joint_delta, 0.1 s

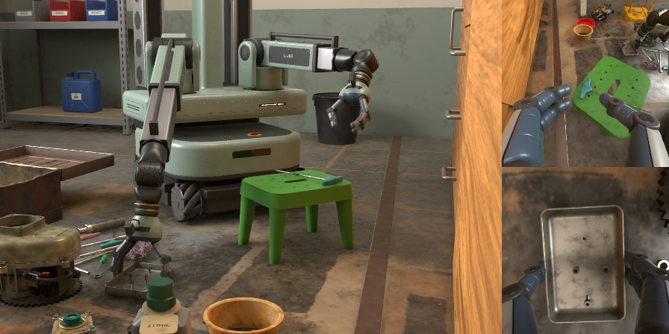R joints 27 66 250 -6 -51 112, 645 -492 19, 19 -19 -96, -71 -71 0, 105, tips 0 -63 145, 12 59 147, -12 59 146. L joints 12 88 46 45 -72 14, 608 121 341, 42 -60 -68, -82 -57 0, 40, tips 0 29 145, 12 -28 147, -12 -28 147. Torso joints 18. Camera 1989 -900 585, -87 45 -21, 46 89 0

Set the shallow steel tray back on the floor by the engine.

R501501499503500498486t500505501i500496501m500496501 L500500500500500500499t500500500i500500500m500500500
